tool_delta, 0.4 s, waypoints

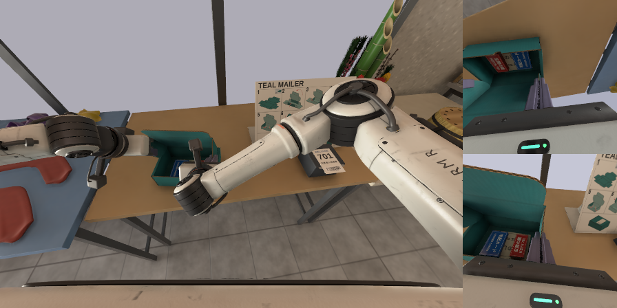R -62 427 337, 3 59 80, 100 0 -4, 2. L -270 400 343, 1 82 57, -100 1 0, 2. Base. Head 0 50. Camera 543, 0 77 64, 100 0 0

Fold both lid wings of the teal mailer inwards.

R499500500500500500498 L500499500499501500540 E501500
